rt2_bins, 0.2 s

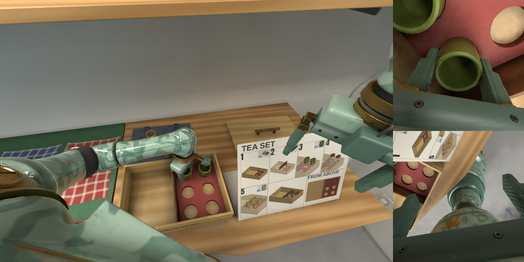R 343 -116 389, 0 1 -100, -21 -98 -1, 110. L 374 203 45, -1 1 -100, -99 14 1, 52. Base. Head 25 48. Camera 115 33 641, 61 28 -74, 42 -91 0

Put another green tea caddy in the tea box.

0 128 128 128 128 128 128 0 128 128 128 128 128 128 111 128 128 128 128 128
